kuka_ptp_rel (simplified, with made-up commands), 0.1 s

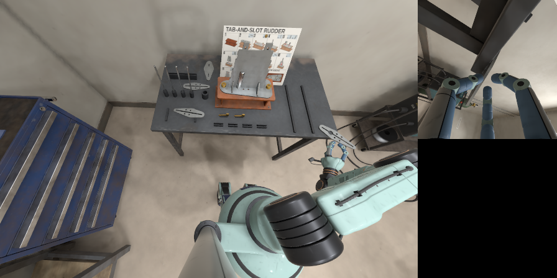R joints 67 84 96 -45 -99 3, 319 -476 766, 93 -38 3, -3 2 100, 19, tips 0 -17 146, 15 8 147, -15 9 147. Torso joints 276. Base. Camera 28 213 1500, 37 2 -93, 5 -100 0

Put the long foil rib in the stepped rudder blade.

PTP_REL {A1 -0.94, A2 0.57, A3 -1.46, A4 1.07, A5 -0.21, A6 0.53}
GRIP(19.0)
